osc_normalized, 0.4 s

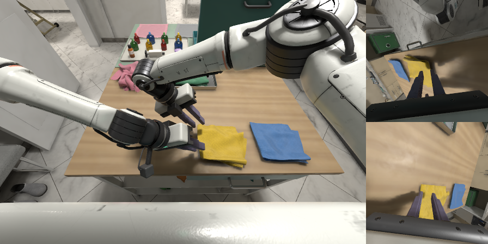R 439 -56 882, 1 -57 -82, 1 -82 57, 29. L 338 -50 878, 17 -63 -76, 13 78 -62, 23. Base. Head 0 55. Camera 142 0 1310, 57 0 -82, 0 -100 0

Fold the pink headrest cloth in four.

[0.025, -0.072, 0.123, 0.206, 0.114, 0.180, 0.47, 0.073, 0.279, 0.147, 0.058, 0.117, 0.189, 0.52, 0.000, 0.000, 0.000, 0.000, 0.000]
